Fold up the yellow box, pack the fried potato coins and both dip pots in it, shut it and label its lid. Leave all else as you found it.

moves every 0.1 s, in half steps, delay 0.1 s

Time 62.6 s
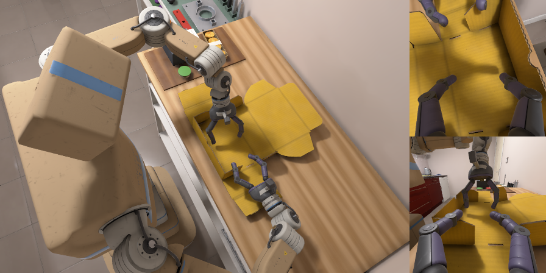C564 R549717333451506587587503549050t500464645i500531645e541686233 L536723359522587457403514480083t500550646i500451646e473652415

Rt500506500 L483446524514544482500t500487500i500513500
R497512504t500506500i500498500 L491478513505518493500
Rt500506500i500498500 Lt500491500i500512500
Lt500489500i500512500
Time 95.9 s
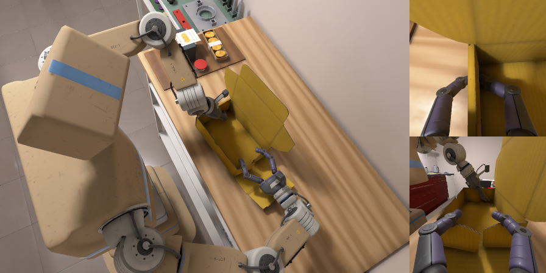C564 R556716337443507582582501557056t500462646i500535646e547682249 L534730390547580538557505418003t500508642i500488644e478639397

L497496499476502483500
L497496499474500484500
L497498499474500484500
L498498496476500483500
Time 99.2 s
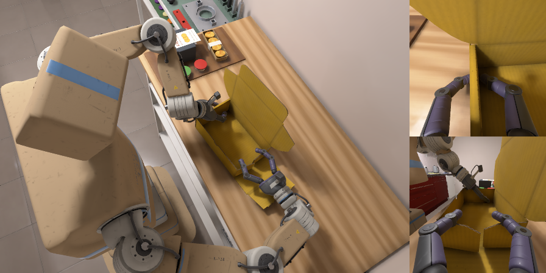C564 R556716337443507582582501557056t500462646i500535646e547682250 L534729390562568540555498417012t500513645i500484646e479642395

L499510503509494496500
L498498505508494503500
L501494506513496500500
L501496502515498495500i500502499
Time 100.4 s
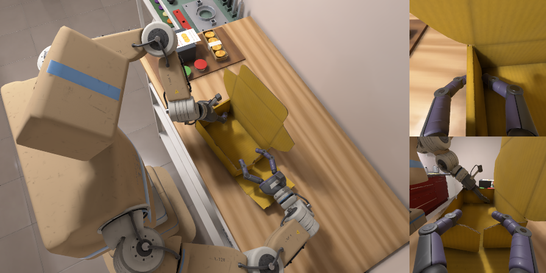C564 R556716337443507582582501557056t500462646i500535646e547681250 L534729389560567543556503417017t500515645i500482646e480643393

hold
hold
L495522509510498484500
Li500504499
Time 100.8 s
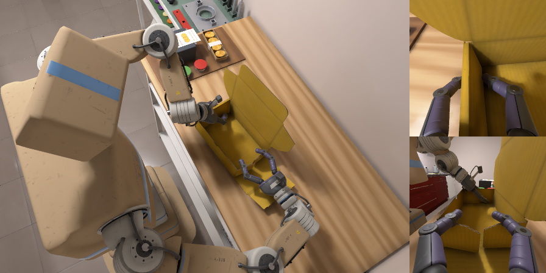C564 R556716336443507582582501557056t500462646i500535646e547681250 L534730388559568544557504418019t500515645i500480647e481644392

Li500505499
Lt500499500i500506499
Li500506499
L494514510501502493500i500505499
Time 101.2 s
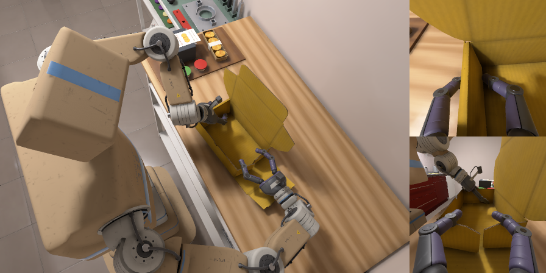C564 R556716336443507582582501557056t500462646i500535646e547681250 L534730388559567546558505419019t500516645i500480647e481645391

L494502510490500503500t500500499
L495494509486500511500
L499492507486502518500i500504498
L500494504491502518500t500491497i500515494
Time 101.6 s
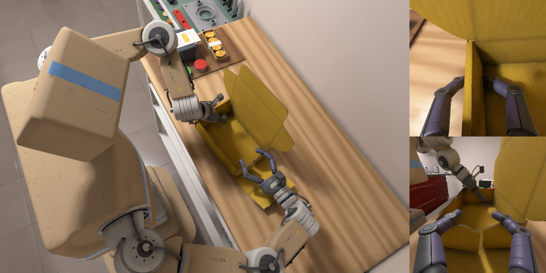C564 R556716337443507582582501557056t500462646i500534646e547681250 L533730389552574542559504420017t500517645i500484647e480643395

L500498500495502509500t500480492i500528486
L499498498t500472485i500538475
Lt500478488
Lt500478488i500537476
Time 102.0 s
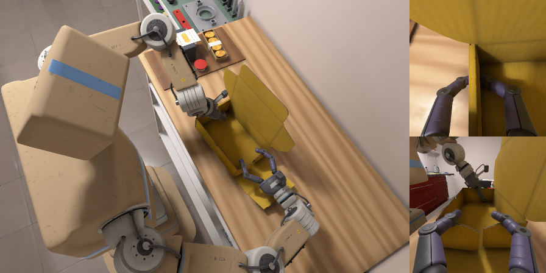C564 R556716337443507582582501557056t500462646i500534646e547681250 L533730390546580539558506419003t500509643i500490644e479641397

hold
L498498496494500496500
L496498500487500491500
L495496503478500486500
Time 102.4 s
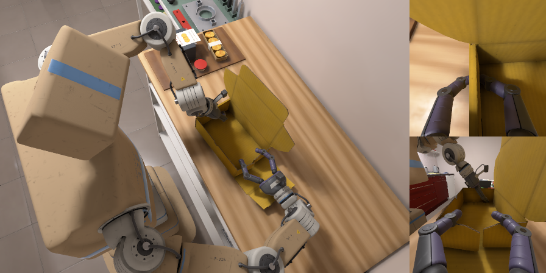C564 R556716337443507582582501557056t500462646i500534646e547681249 L533730390548580537558503419003t500509643i500490644e478641398

L495496503473500482500
L495496503475500481500
L496498502479500484500t500477486i500535476
hold
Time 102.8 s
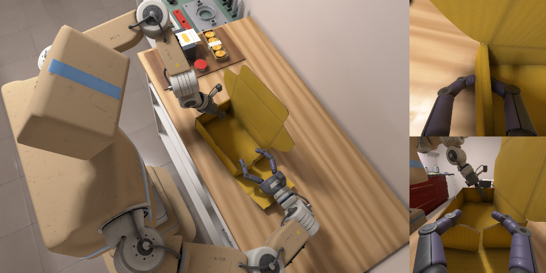C564 R556716337443507582582501557056t500462646i500534646e547681249 L533730390557578524558483420003t500510644i500491644e474641410

L499498498504500503500
L500498496518500514500
L502500495527500518500
L502498495524500517500
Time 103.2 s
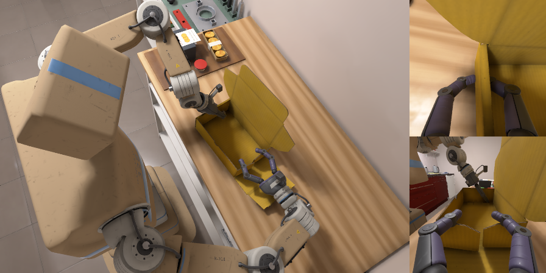C564 R556716337443507582582501557056t500462646i500534646e547681249 L533730390554579528558489419003t500510644i500491644e474642409

L500498496514500511500
hold
hold
L496496497502500495500
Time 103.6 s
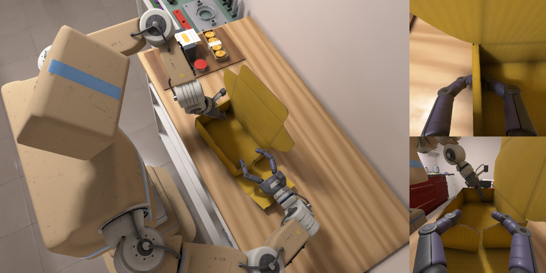C564 R556716337443507582582501557056t500462646i500534646e547681250 L533730390549580535558500419003t500509644i500491644e477641401

L496496497506500490500t500482490i500529483
L498496496509500487500t500488494i500521490
L497496495513500485500t500493497i500513495
L497500495514500482500t500496498i500509496
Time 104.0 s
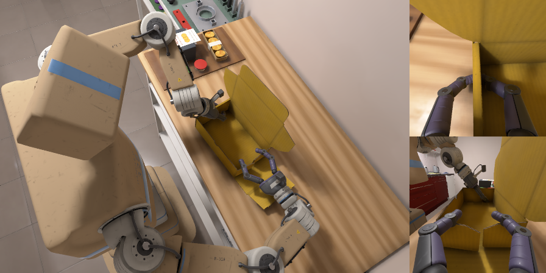C564 R556716337443507582582501557056t500462646i500534646e547681249 L533730390554575539558500419003t500510644i500490645e478642399

L497506495513500480500t500498499i500507497
L497510495512500483500t500499500i500505498
L496518493511500486500t500499500i500504498
L496526493512498488500t500501500i500503498
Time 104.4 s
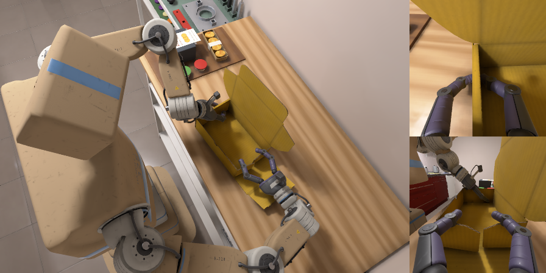C564 R556716337443507582582501557056t500462646i500534646e547681250 L533729390560568542558499418006t500511644i500488646e480644395

L497530495t500501500i500503499
Li500503499
Lt500501500i500503499
Lt500502500i500502499
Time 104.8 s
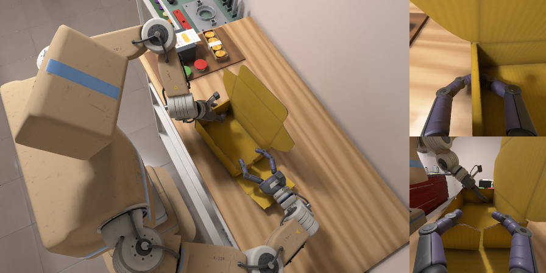C564 R556716337443508582582501557056t500462646i500535646e547681250 L533729389561568540556498417009t500512645i500486646e479644396

Lt500504501i500499500
Lt500505501i500498500
L499528503t500504501i500498500
hold
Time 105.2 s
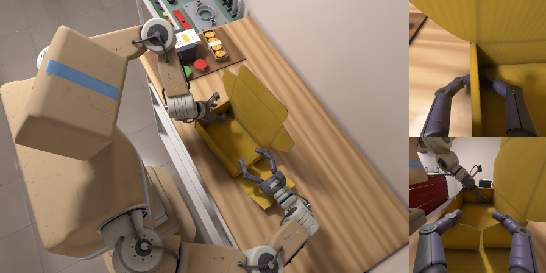C564 R556716337443507582582501557056t500462646i500535646e547681250 L533729389561568540556498417016t500516645i500484646e479644396

hold
hold
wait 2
L498536505
L498544505
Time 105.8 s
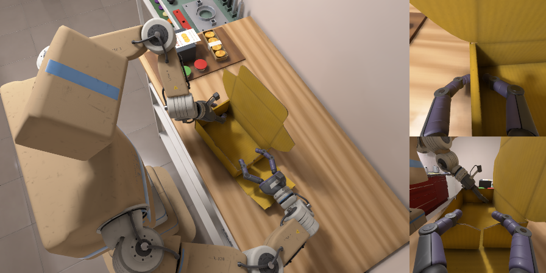C564 R556716337443507582582501557056t500462646i500535646e547681250 L533729388561568540556498417018t500517646i500483646e479644396

hold
hold
R501500502500500500500 L501500502502500499500t500501500i500499500
hold
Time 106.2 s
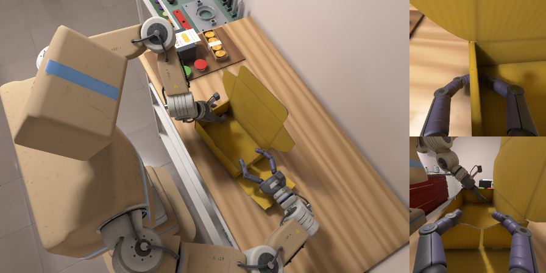C564 R555716337443508582582501557056t500463646i500535646e547681250 L532730388561570538555497417018t500517646i500482646e479644397

R498500501 Li500501500
L496502502511496490500i500502500
Li500502500
Lt500498500i500504499
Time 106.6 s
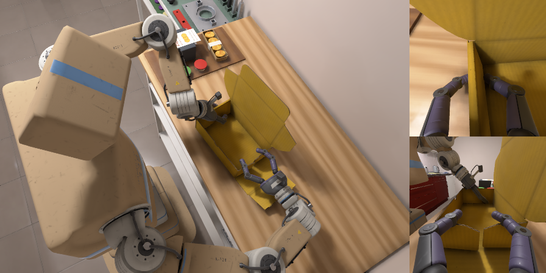C564 R556716336443508582582501557056t500462646i500535646e547681249 L533730388560571537555497416022t500519646i500481647e479642398

Lt500497499i500505498
R496506500t500501500i500498500 L494502505506494499500t500495499i500507498
R496512500502498499500 L493502508509490505500t500496499i500505498
R496516502 L497502508506490513500t500497499i500503499
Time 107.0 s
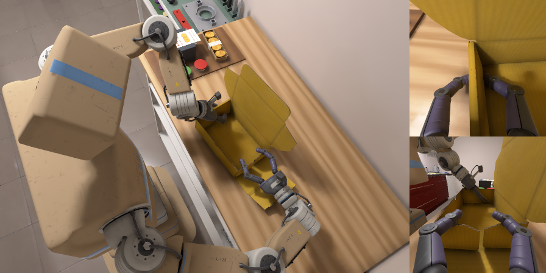C564 R556716337443507582582501557056t500462646i500536646e547681249 L533729389559571539556498417017t500517646i500484646e479643397

R496518502502498499500i500499500 L499502507501494520500t500499500i500501500
L500502504498498514500t500503501i500496502
R497518499 L499500503499500507500t500504501
Ri500501500
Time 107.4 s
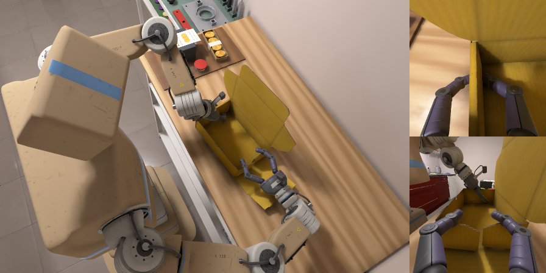C564 R556716337441507581581500559054t500464646i500534646e547681252 L532730389549577542560505420014t500516646i500486646e479643396

Lt500502501i500505500
R496518500
Rt500499500
Li500505500
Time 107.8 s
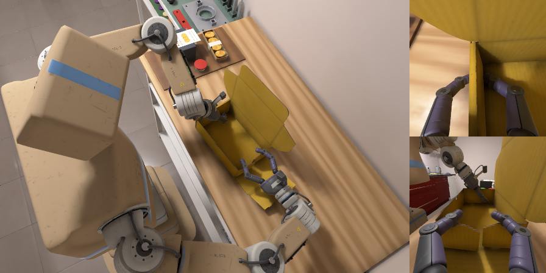C564 R556716337441507581581501559054t500464646i500534646e547681252 L532730389548577542559506420015t500518646i500486647e479643396

Li500505500
Lt500496499i500506498
Lt500484493i500522488
Lt500473486i500535476
Lt500473485i500539471
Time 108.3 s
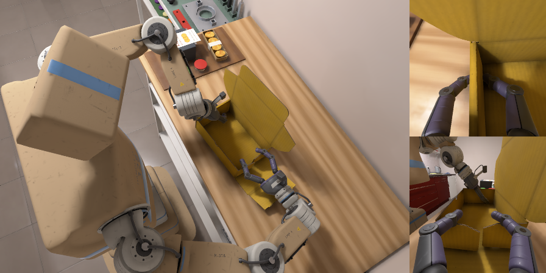C564 R556716337441507581581501559054t500463646i500534646e547681252 L532730390548577542560506420007t500514645i500491646e479643396

Li500538472
L497496499497500499500
L497496499490500494500
L496496502482500486500
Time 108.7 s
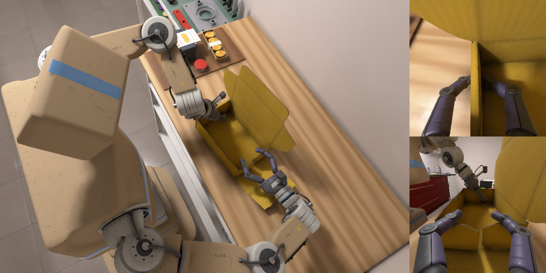C564 R556716337441507581581501559054t500463646i500533646e547681252 L532730390549577541560505420003t500511644i500492645e479643396

L495496503478502482500t500479489i500535476
L495496503476502483500t500476487i500538473
L495498503477502485500t500476486
L496498502480500486500
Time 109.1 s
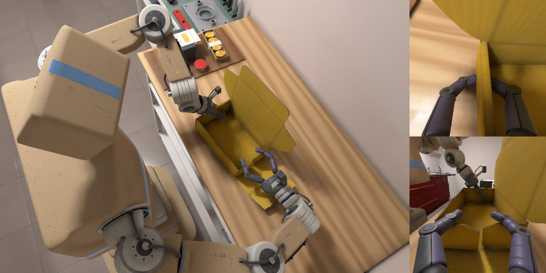C564 R556716337441507581581501559054t500463646i500533646e547681252 L532730390558576529558486420003t500512645i500493645e476642406

L497498499496500495500t500475485
L499498498512500507500
L502498495524498517500
L502498495528498520500
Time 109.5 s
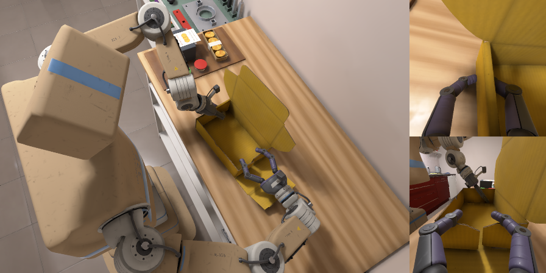C564 R556716337441507581581501559054t500463646i500533646e547681252 L532730390559576527558484420003t500513645i500493645e475643409

L500498496520498514500
hold
hold
L497496499506500495500
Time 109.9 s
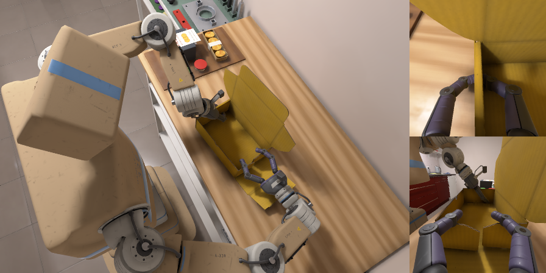C564 R556716337441507581581501559054t500463646i500533646e547681252 L532730390551577538560500420003t500512644i500493645e478643399

L496496497512500492500t500480490i500531480
L496498497515500490500t500486494i500523487
L498500496516500488500t500491497i500517492
L500506496519500484500t500493498i500513494
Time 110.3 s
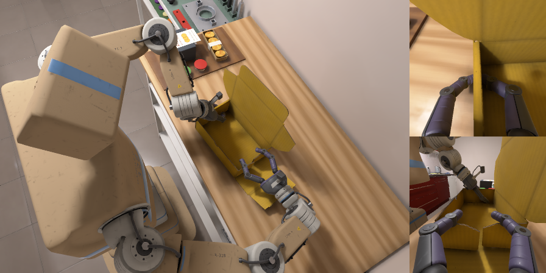C564 R556716337441507581581501559054t500463646i500533646e547681252 L532730390554573543559503420003t500513645i500493645e479644396

L499512494520500481500t500495498i500510495
L499522494517500485500t500496498i500508496e514544455
L499530494t500497498i500507497e514550460
L497534495t500498499i500507497
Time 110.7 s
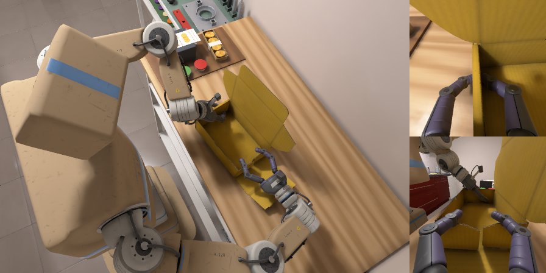C564 R556716337441507581581501559054t500463646i500534646e547681252 L532729390558568544558504418005t500513645i500491646e480645394

L498538496i500506498
Lt500499500
Li500506498
hold
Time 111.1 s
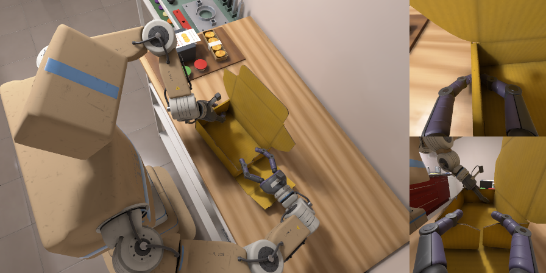C564 R556716337441507581581501559054t500464646i500534646e547680253 L532730390558569543557503418006t500512645i500490646e480645395

Lt500501500i500506498
hold
Li500506498
hold
Lt500499500
